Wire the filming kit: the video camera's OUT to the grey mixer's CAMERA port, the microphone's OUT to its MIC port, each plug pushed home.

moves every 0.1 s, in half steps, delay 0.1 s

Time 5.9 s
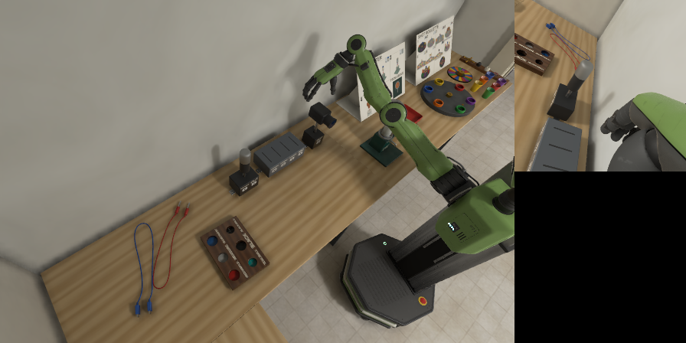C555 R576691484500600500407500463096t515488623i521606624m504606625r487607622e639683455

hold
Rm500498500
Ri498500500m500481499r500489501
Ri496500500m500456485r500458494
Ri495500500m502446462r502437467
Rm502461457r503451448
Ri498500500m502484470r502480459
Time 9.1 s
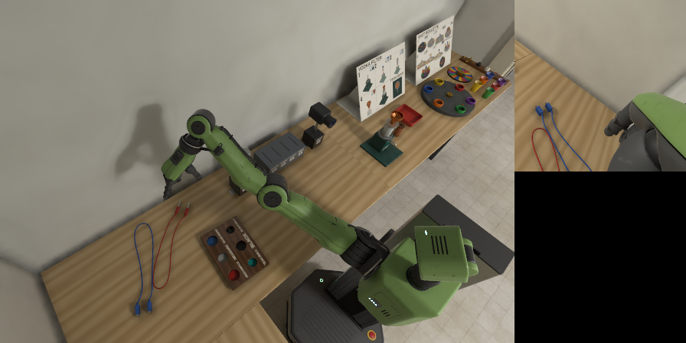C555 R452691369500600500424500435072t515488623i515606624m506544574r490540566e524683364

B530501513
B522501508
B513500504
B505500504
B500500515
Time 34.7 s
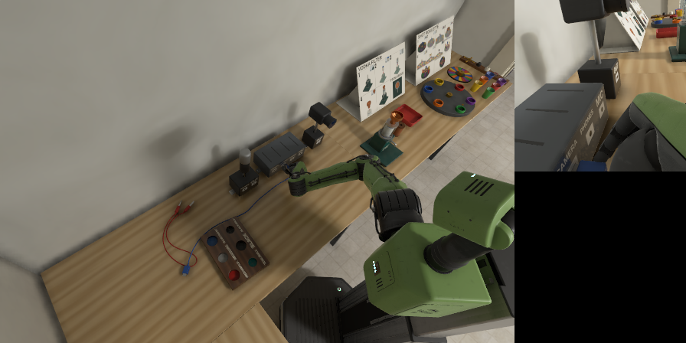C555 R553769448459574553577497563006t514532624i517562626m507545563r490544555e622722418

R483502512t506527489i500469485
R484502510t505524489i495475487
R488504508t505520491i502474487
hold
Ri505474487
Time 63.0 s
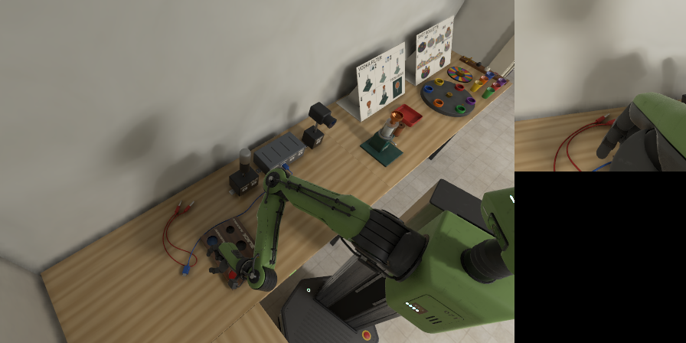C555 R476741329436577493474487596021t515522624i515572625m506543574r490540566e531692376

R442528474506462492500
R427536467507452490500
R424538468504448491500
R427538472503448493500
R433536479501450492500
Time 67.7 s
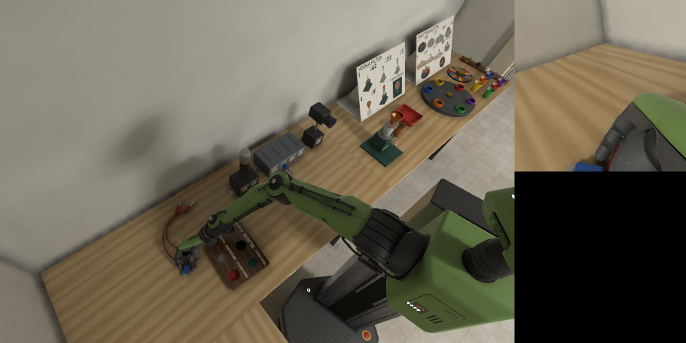C555 R450777335489575435402502519020t516521624i516569625m506543574r490540566e533696375

R505508498t499505500i499496500
Rt500505500i500495500
Rt500505500i500495500
Rt500505500
Rt499505500i499495500
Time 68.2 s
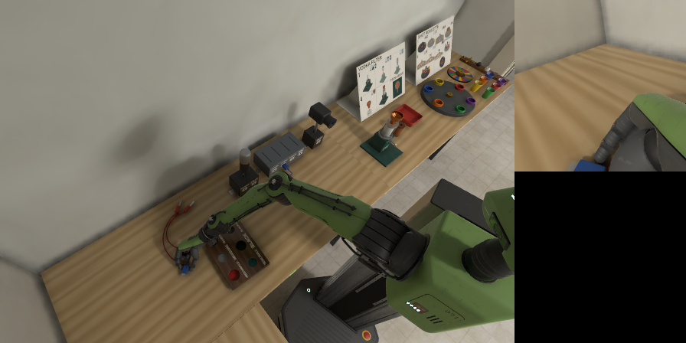C555 R450777335489575435402502519014t516527625i516567626m506543574r490540566e533696375

Rt499505500i499494500
R509508500t499505500i499493500
Rt500501499i500495499
Rt500509497i501488496m500500499r500500499
Rt501517495i502481494m500500497r500500497
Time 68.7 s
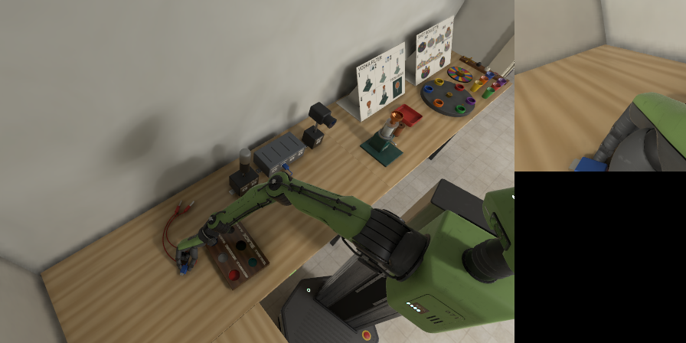C555 R449777335489575434402502519008t515531625i516565627m506543574r490540566e533696375

Rt502522493i503476492
R508506501i503477492m500500497r500500497
R505500502503498497500m500500497r500500497
R504492502506498496500m500500497r500500497
R501482503507498494500m500500497r500500497
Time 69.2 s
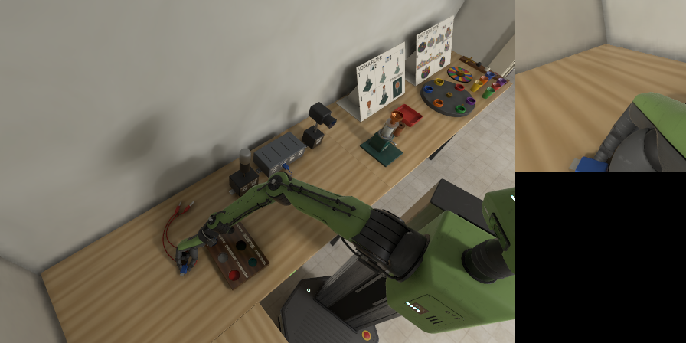C555 R450777335490575435402502518006t515533624i515563626m506544570r490540562e533695375

R500472500509498495500t502518494i503481493m500500497r500501497
R501468498511498494500t501512497i502486496m500500497
R502468496514498493500t501510498i502488497m500500497r500501498
R502480496511498494500t501511497m500500497r500501498
R501492498i502489497m500501498
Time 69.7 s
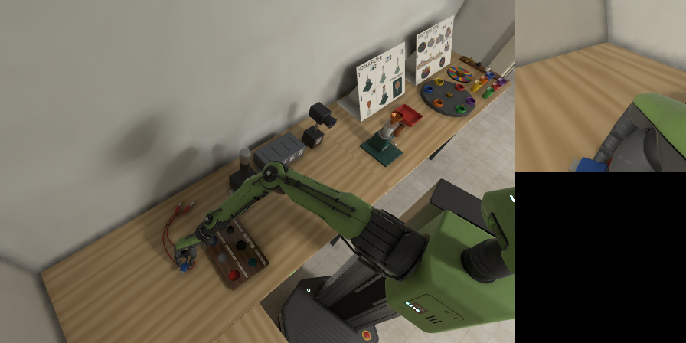C555 R450771335494581442402505517007t514531625i515562626m506544565r490542558e528683378

Rr500501499
hold
R500498500
R497490503503502497500
R494482504511504496500
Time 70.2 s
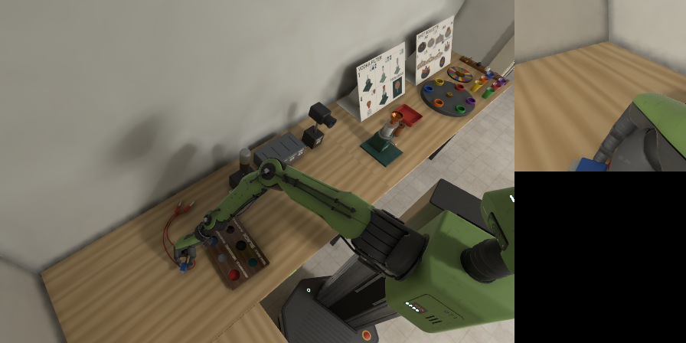C555 R450770335496583444402506517007t514531625i516562626m506545563r490543556e526681378

R497484501519510497500
R506490496525518503500
R515494496527522508500
R522494499526522510500t503514496i502487496
R529492500523522513500t502512497i501489497
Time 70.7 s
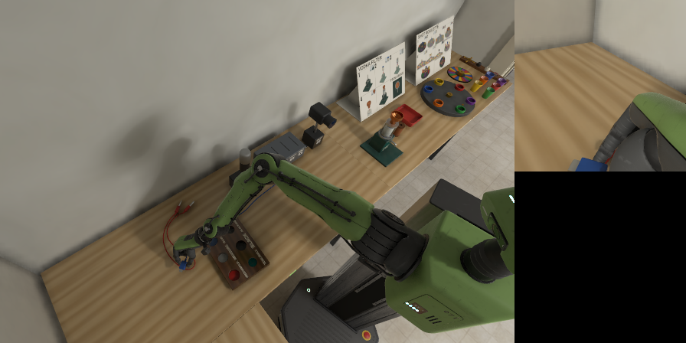C555 R450768336489591459404501529007t514531625i516562626m506545563r490543556e520670376

R534486502520524514500t502513496i501488496
R542482504518526513500t502512497i501489497
R549476504518526515500t502513496i502488496
R559474505513526515500t502515496i502486496
R566470505509528513500t502517495i502484495
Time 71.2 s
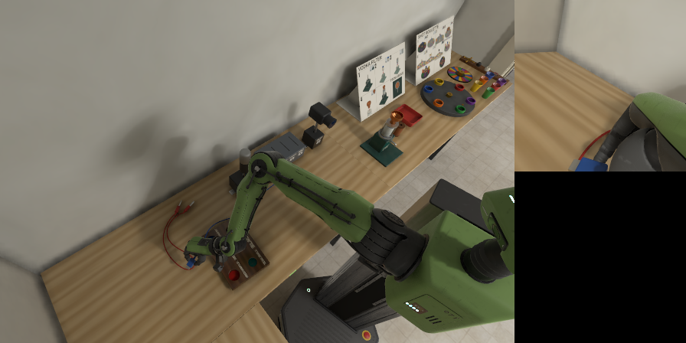C555 R459764337471594481414484548007t515532625i515563626m506545563r490543556e518667375

R576470501503534512500t503519494i503482494
R584472494496538509500t502520493i503480493
R575480485489534506500t503522492i504478492
R554490483486524502500
R528498486489514500500t503521493
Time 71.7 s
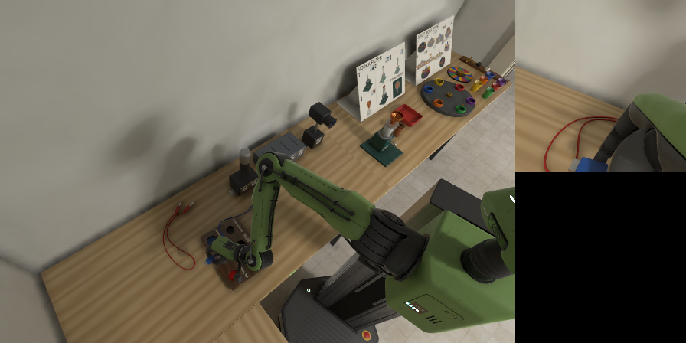C555 R477756336459591491433476570006t515532625i515563626m506545563r490543556e526675380

Rt502518494i502481493m500500499
Rt502513496i501486496
R500500500t502511497i502489497
hold
Ri502488497
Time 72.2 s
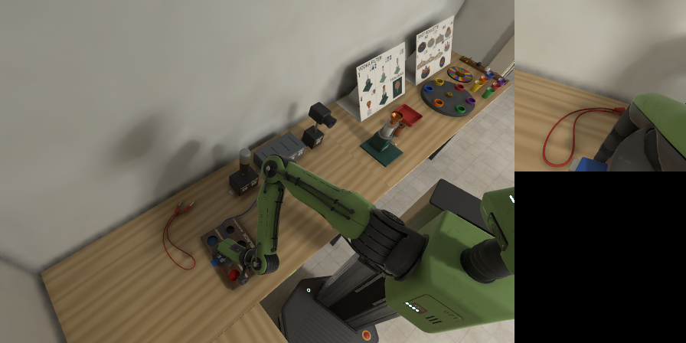C555 R481756335458590490438480575007t515532625i515563626m506545562r490543556e529679381

B500500499
B500500494
B500500486
B500500476
B500500467
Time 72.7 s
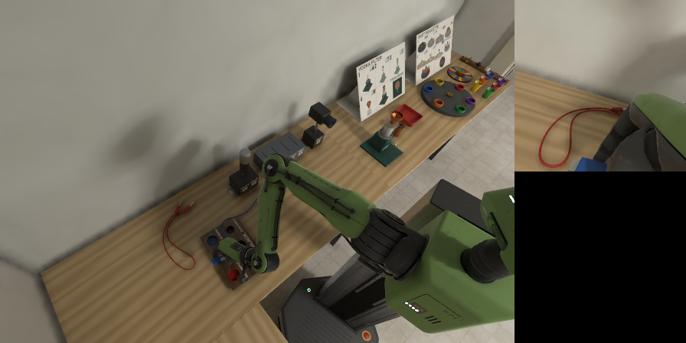C555 R481756337458590490439480576007t515532625i516563627m506545562r490543556e530679382

B500500459
R501500503 B500500453
B500500446
B500500439
B500500433
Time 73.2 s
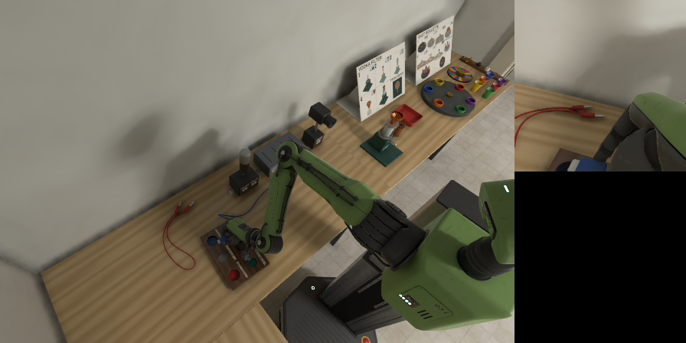C555 R488756359457590497451480585007t515532625i516563627m506545562r490543556e543679396

R502498501 B500500429
B500500424
B500500420
B500500417
R502500501 B500500416
